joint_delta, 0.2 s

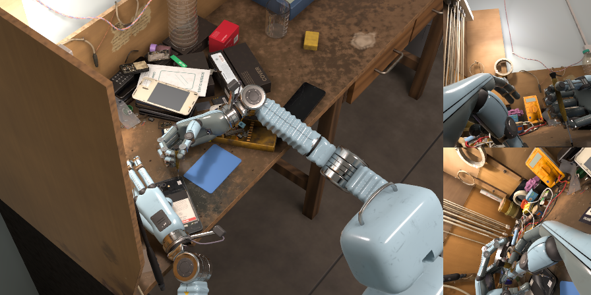R joints 91 37 -11 50 110 -72 44, 784 -1 857, -52 84 13, 79 53 -31, 4, tips 17 76 127, 24 94 124, 7 100 128, -11 108 123, -28 111 106. L joints 63 50 -22 109 0 -35 81, 791 80 822, 59 -55 -60, -73 -6 -68, 108, tips 15 -30 126, 25 -155 128, 6 -155 127, -9 -63 72, -21 -61 62. Torso joints 70. Camera 79 683 2145, 39 -47 -79, -77 -64 0

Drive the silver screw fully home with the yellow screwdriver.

R500499500497500499497496t502507498i499492497m501500500r500500500l500499500 L498497501498496503500500t499502500r500500500l501500500
